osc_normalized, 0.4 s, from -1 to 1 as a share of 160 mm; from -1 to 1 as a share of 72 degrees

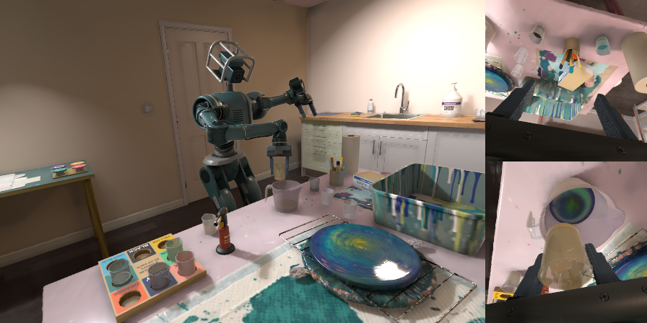R 463 -196 178, 15 -30 -94, 90 43 1, 55. L 408 246 389, 49 -13 -86, 26 97 0, 87. Base. Camera 1028 -1138 539, -61 74 -26, 78 62 -7

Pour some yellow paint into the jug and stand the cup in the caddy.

[-0.209, -0.571, -0.018, 0.000, 0.002, -0.212, 0.12, 0.000, 0.000, 0.000, 0.000, 0.000, 0.000, -0.58, 0.000, 0.000, 0.000]
